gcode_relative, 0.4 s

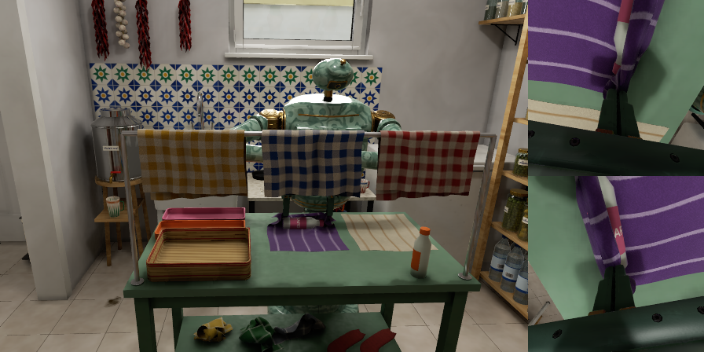R 404 -200 68, 0 -1 -100, 100 0 0, 2. L 405 -39 69, -1 0 -100, -100 0 1, 2. Base. Camera 1637 -348 596, -95 5 -30, 5 100 2

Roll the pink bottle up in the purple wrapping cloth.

T1 G91 G1 X15.6 Y0.6 Z-3.1 A0.0 B0.0 C0.0 S2.7
T2 G91 G1 X15.7 Y-0.2 Z-2.3 A0.0 B0.0 C0.0 S3.3
